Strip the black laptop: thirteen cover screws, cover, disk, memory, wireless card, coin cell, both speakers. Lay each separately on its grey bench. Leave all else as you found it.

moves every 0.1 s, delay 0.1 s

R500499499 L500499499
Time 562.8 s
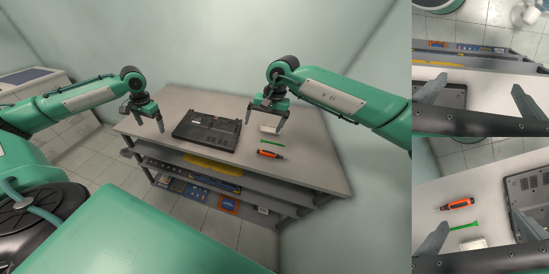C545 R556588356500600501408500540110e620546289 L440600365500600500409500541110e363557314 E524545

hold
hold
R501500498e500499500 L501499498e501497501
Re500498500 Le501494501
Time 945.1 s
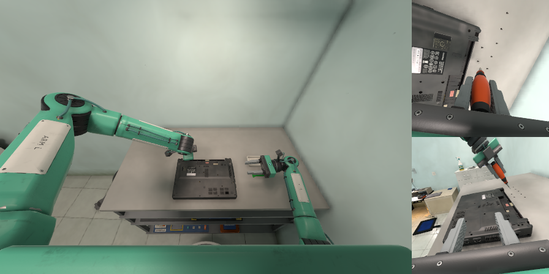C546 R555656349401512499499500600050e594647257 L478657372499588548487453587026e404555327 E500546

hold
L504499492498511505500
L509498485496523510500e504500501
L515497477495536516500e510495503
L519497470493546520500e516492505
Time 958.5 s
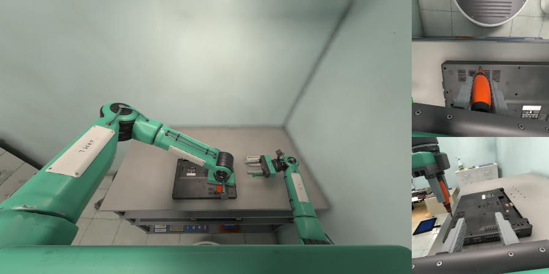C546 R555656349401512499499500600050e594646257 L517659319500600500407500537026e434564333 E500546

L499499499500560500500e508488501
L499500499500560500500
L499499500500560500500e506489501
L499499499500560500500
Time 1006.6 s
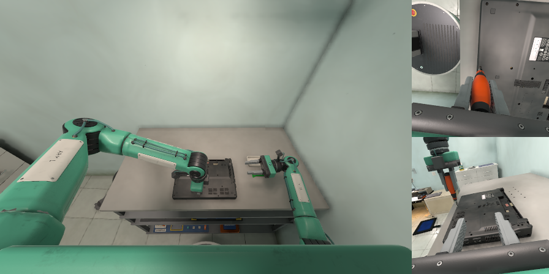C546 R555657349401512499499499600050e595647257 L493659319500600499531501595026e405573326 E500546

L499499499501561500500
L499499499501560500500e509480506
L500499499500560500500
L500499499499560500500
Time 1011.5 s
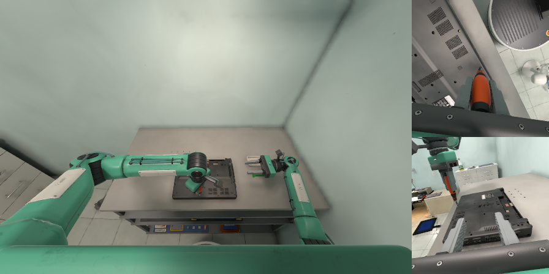C546 R555657349401512499499499600050e595647257 L493659319500600500422500437026e400599314 E500546

L499499499500560500500e501478512
L499499499500560500500
L499499499500560500500e503478511
L499499499500559500500
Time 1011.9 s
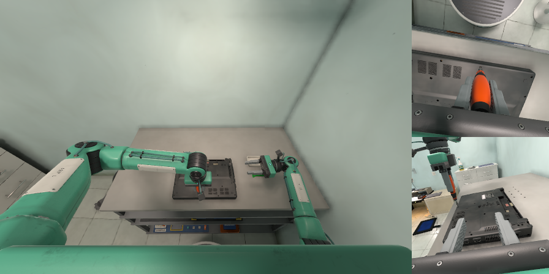C546 R555657349401512499499500600050e595647257 L493659319501600500402501521026e401590319 E500546

L500498499500560500500e505478510
L500499499500560500500
L499499500500560500500
L499499500500561500500e506478509
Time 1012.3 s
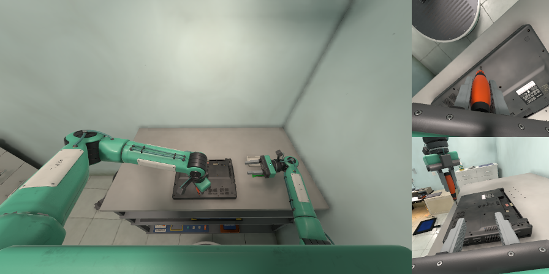C546 R555657349401512499499499600050e595647257 L493659319500600500456501590026e403581323 E500546

L499499499500560500500
L500499499500560500500
L500499499500560500500e507480507
L499499499501560500500
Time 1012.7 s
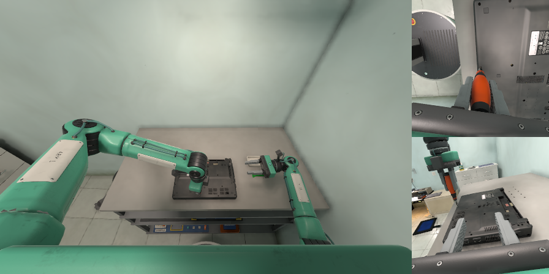C546 R555657349401512499499500600050e595647257 L493659319500600499543501590026e406572326 E500546

L499499499500560500500
L500499499500559500500
L500499500500560500500e508482505
L500499499500560500500
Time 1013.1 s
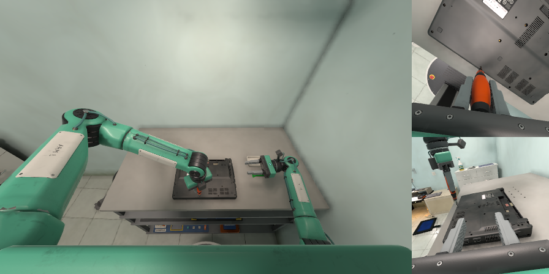C546 R555657349401512499499500600050e595647257 L493659319500600500597500524026e409565328 E500546

L500499499500560500500
L499499499500560500500e510482504
L499499499500560500500
L500499499500560500500
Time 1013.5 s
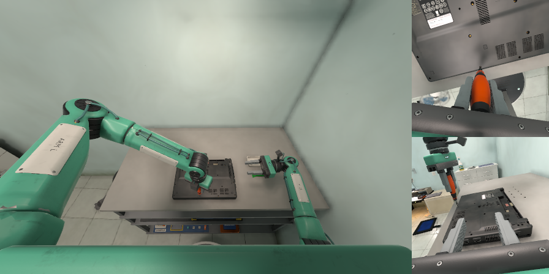C546 R555657349401512499499500600050e595647257 L493659319499600500579500439026e414557330 E500546

L500499499500560500500
L499499499500556500500e509485502
L499502499499536500500
L500505498499509500500
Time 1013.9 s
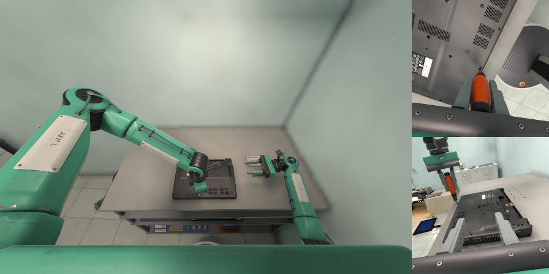C546 R555656349401512499499499600050e595647257 L493659319500600500508500400026e417552331 E500546

L499504499500477500500
L499504499500452499500
L498504499500441499500
L498504499500438499500
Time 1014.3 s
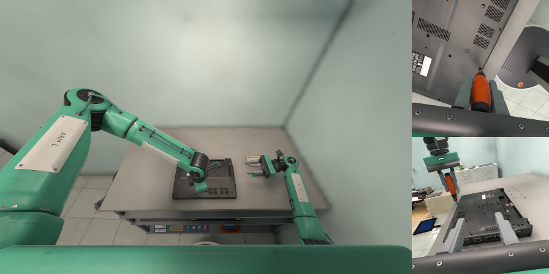C546 R555657349401512499499499600050e595647258 L493659319500600500547500412026e414556331 E500546

L499504499500438500500e490518497
L499504499500438500500
L499504499500438500500
L499504499500439499500
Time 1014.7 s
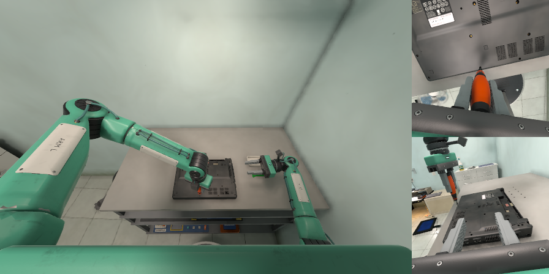C546 R555657349401512499499499600050e595647258 L493659319500600500598500482026e410564329 E500546

L499504499500439499500
L499504499500438499500e491521494
L499504499500438499500e492519494
L499504499500438500500
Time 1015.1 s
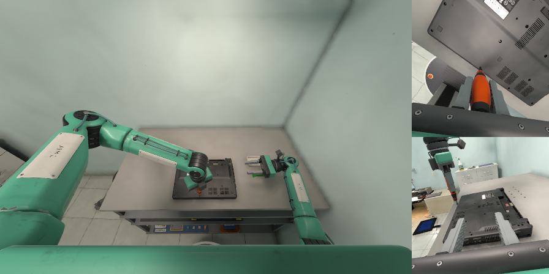C546 R555656349401512499499499600050e595647258 L493659319500600500576500565026e407571327 E500546

L499504499500437499500
L499504499500438499500
L499504499500439499500e493523491
L500504499500438499500e494522491
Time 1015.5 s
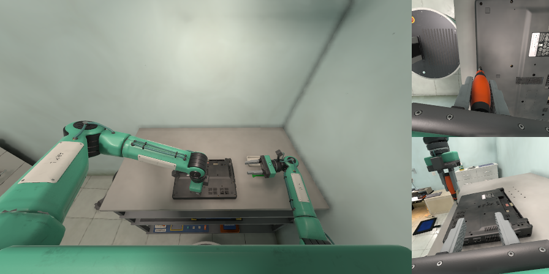C546 R555657349401512499499499600050e595647258 L493659319500600500497500600026e404580324 E500546

L500504499500438499500e494524490
L500504499500437499500e494525489
L499504499500438499500e494525488
L500504499500438499500e495525487
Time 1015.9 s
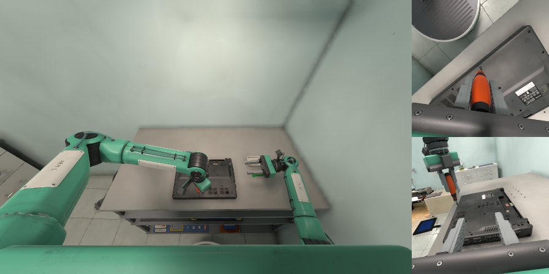C546 R555657349401512499499499600050e595647258 L493659319500600500420500560026e402589320 E500546

L500504499500438499500e496525487
L499504499500438499500e497524487
L499504499500438499500
L499504499500439499500
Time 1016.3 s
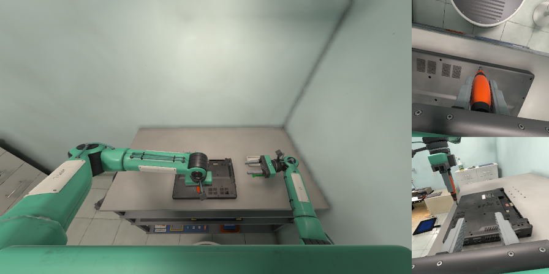C546 R555657349401512499499499600050e595647258 L493659319500600500403500474026e401598315 E500546

L499504499500438499500
L499504500500442500500e500523485
L499501499500463500500
L499498499
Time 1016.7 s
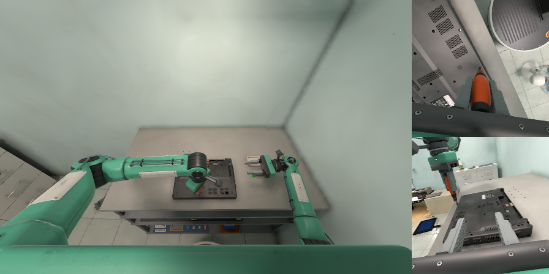C546 R555657349401512499499499600050e595647258 L494659319500600500453500412026e401607310 E500546

L499497499
hold
L499499499500499500500
hold
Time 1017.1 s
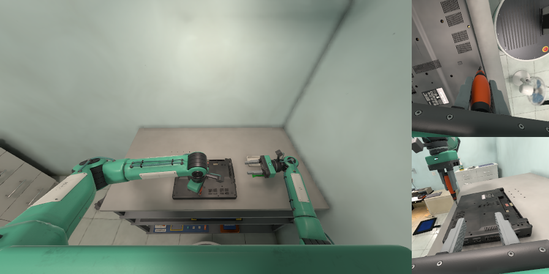C546 R555657349401512499499500600050e595647257 L493659319500600500458500409026e401607309 E500546

hold
hold
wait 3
L499499499500525500500
L499500499500550500500e498480513
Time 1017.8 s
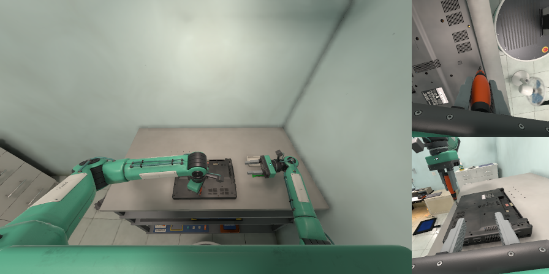C546 R555657349401512499499499600050e595647257 L493659319500600500455500410026e401606310 E500546

L499499500500560500500
L499499500500560500500
L499498499500560499500e500476512
L499499499500560500500
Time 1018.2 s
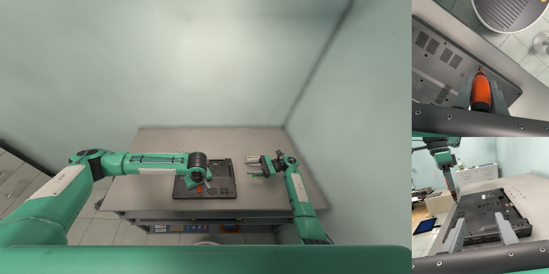C546 R555657349401512499499500600050e595647257 L493659319500600500403500478026e400596316 E500546

L499499499500560500500
L500499499500560500500e504478511
L500499499500560500500
L499499499500559500500
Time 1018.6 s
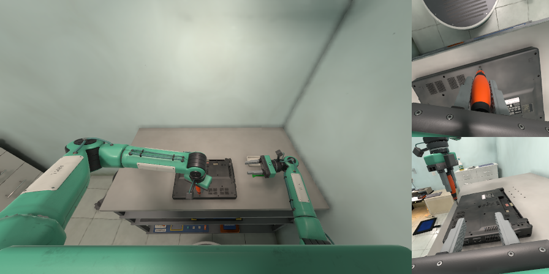C546 R555657349401512499499500600050e595647257 L493659319500600500422500562026e401587320 E500546

L499499499500560500500e505479509
L499499499500560500500
L500499499500560500500
L500499499500560500500
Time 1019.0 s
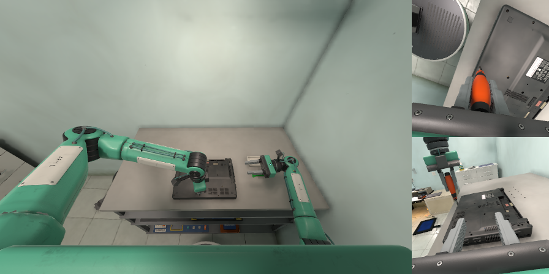C546 R555657349401512499499500600050e595647257 L493659319500600500499500600026e403578324 E500546

L500498500500561500500e508478508
L499499500500560500500
L499499499501559500500
L499499499500560500500
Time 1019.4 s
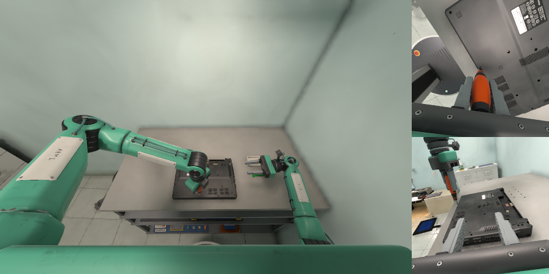C546 R555657349401512499499499600050e595647257 L493659319500600499578500563026e406570327 E500546

L500499499500559500500e510480506
L500499499500560500500
L500499499500561500500
L499499499500560500500
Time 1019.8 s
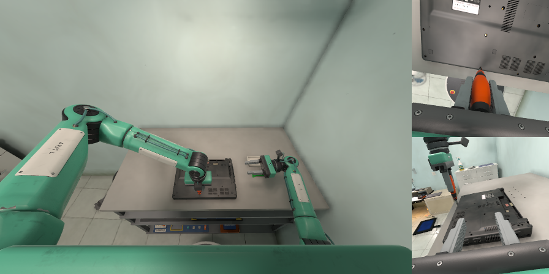C546 R555657349401512499499499600050e595647257 L493659319500600499598500479026e410562329 E500546

L499499499500560499500e509484503
L500499499500561500500
L500499499500561500500
L500499499500556500500
